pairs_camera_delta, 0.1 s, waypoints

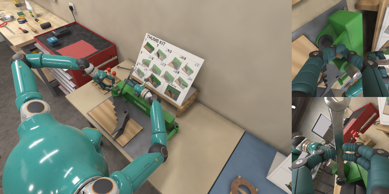R -118 -105 1041, -72 -53 45, 45 14 88, 11, tips 0 -16 130, 12 12 131, -12 12 131. L -219 -69 1081, 60 51 62, 76 -60 -24, 0, tips 0 11 145, 12 3 143, -12 -15 146. Base. Camera 900, 0 -66 -75

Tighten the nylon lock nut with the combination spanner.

R: position x=+0 y=-1 z=+1 rotation rx=-0.3 ry=+0.4 rz=+0.3 grip=-11 thumb thumb_x=+0 thumb_y=+10 thumb_z=-6 index index_x=+0 index_y=-8 index_z=-5 middle middle_x=+0 middle_y=-7 middle_z=-3 | L: position x=+0 y=+0 z=+0 rotation rx=-4.7 ry=-3.0 rz=+2.6 thumb thumb_x=+0 thumb_y=-11 thumb_z=-5 index index_x=+0 index_y=+1 index_z=-1 middle middle_x=+0 middle_y=+18 middle_z=-8 | base forward=+0 left=+0 turn_left=+0.0
